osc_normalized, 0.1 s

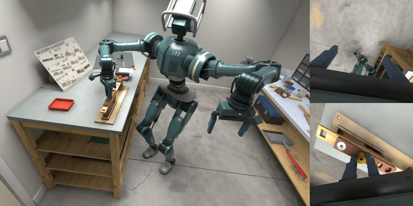R 478 -107 122, 0 0 -100, -8 -100 0, 23. L 353 535 268, -1 0 -100, 71 -71 -1, 110. Base. Camera 883 642 690, -60 -55 -58, -72 68 10

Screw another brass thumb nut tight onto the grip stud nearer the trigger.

[0.000, 0.000, 0.000, 0.000, 0.000, 0.000, 0.36, 0.000, 0.000, 0.000, 0.000, 0.000, 0.000, -1.00, 0.000, 0.000, 0.000]
